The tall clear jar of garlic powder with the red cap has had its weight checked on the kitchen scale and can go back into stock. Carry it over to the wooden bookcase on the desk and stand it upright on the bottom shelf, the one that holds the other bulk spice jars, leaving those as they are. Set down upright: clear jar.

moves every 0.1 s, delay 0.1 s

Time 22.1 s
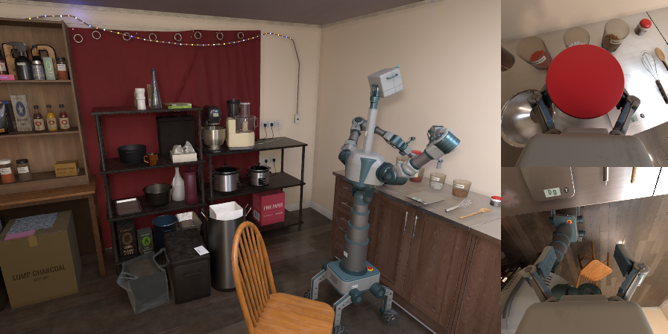C516 R776629704500600501533501406096e745576632 L800640792578562508510500401085e709586848

B461536500
B456539500
B453542499
B450544499
B449546500
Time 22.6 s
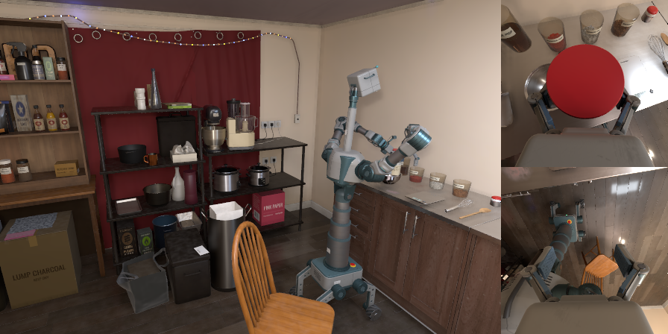C516 R747629718500600500533500406096e718576643 L770640805578562507510499400085e681586860

B449546500
B450545500
B451544500
B455541500
B459538500
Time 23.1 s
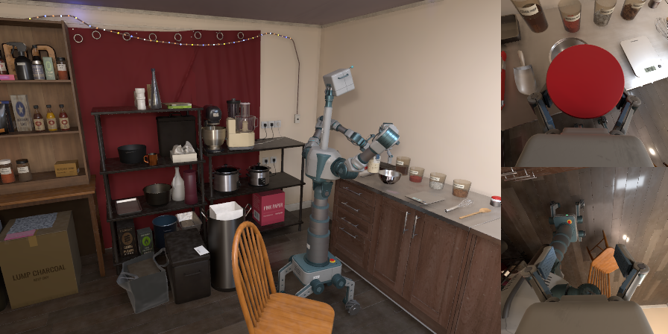C516 R713629731500600500533500406096e684577656 L736640819578562507510499400085e648586873

L500498499 B464533500
B469528500
B475522500
B482516500
B489509500
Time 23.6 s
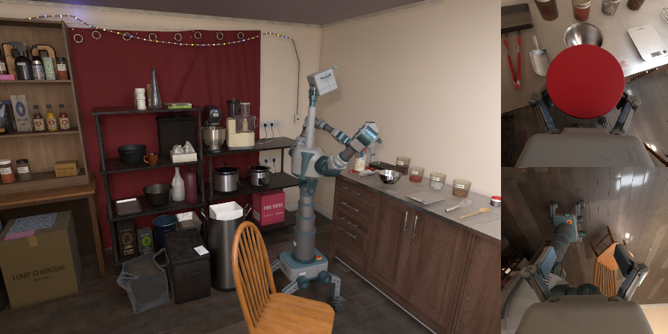C516 R691629741500600500533500406096e661577666 L715640828579561507510499400085e625586883

hold
B498500500
B495500500
B491500501
B488500502
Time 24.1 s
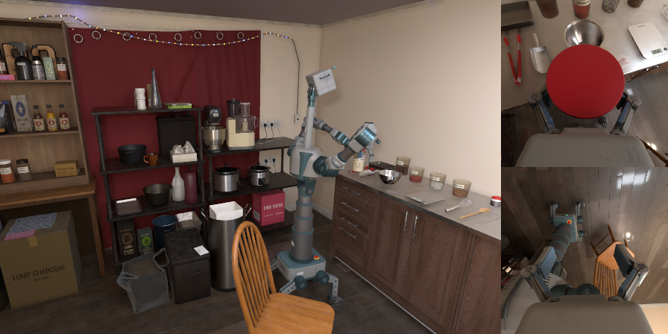C516 R689629740500600500533501406096e656577666 L713640827578562507510500400085e621585883

B484501502
B480501502
B476500503
B473499504
B470499504
